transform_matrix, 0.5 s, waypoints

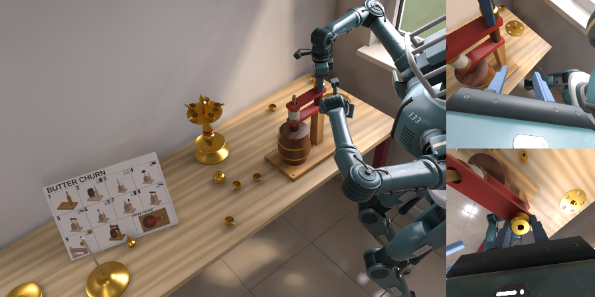R 401 -236 1108, 0 0 -100, 6 -100 0, 39. L 340 -77 1110, -15 -70 -70, -97 23 -2, 52. Base. Camera 491 1153 2141, 17 -70 -70, -99 -12 -11
right matrix: 0.998 0.057 -0.004 0.401 0.057 -0.998 -0.001 -0.236 -0.004 0.000 -1.000 1.108; gripper: 0.039
left matrix: -0.173 -0.973 -0.151 0.340 -0.676 0.229 -0.701 -0.077 0.717 -0.019 -0.697 1.110; gripper: 0.052
base: 0.000 0.000 0.000

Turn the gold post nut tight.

right matrix: 0.765 -0.645 0.001 0.403 -0.645 -0.765 -0.007 -0.236 0.005 0.004 -1.000 1.108; gripper: 0.029
left matrix: -0.173 -0.973 -0.152 0.340 -0.676 0.229 -0.701 -0.077 0.717 -0.019 -0.697 1.110
